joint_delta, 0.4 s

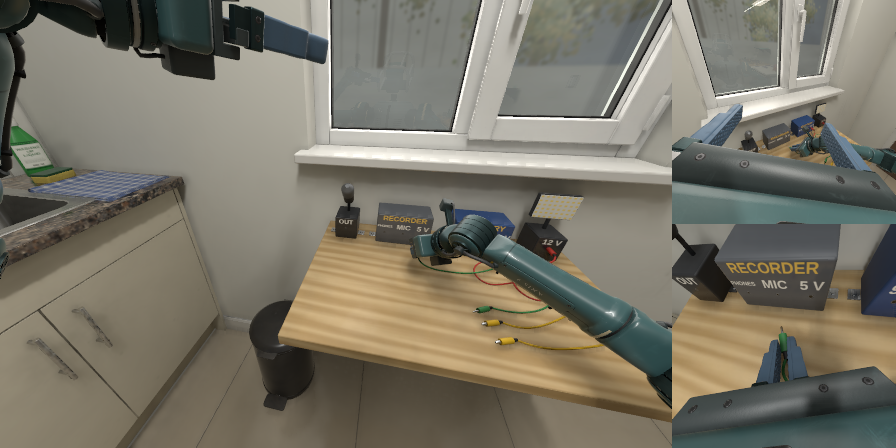R joints 55 46 -52 99 -139 64 37, 623 -229 50, 72 12 -68, 16 -99 -1, 11. L joints 91 36 -36 117 -112 69 25, 446 54 468, 70 -71 -11, -72 -68 -18, 110. Torso joints 252. Base. Camera 120 -2 425, 86 -2 -50, -2 -100 0

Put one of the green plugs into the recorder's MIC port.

R542353471406323649701489 L500499500500500500500500 B500500500
